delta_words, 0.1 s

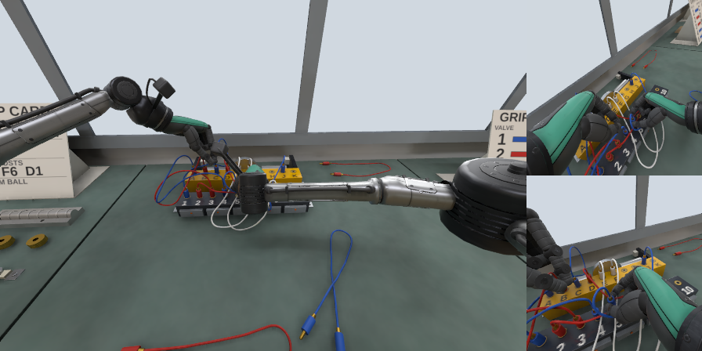R -71 340 432, -54 72 44, 57 -8 82, 4, tips 15 32 124, 17 57 126, 7 45 64, -10 42 57, -22 42 52. L -134 255 428, 37 91 -20, -47 0 -88, 0, tips 15 -42 124, 17 -53 126, 6 -44 67, -10 -42 60, -21 -41 54. Base. Camera 428, 1 58 81, 100 -1 0

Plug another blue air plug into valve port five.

R right 0 tipaway 0 close 4t501509497i501491497m500500499r500500500l500500500 L right 35 down 12 away 41 tipaway 3 cw 8 tipleft 5t501495499i500505499m500500500r500500500l500500500 B500500500
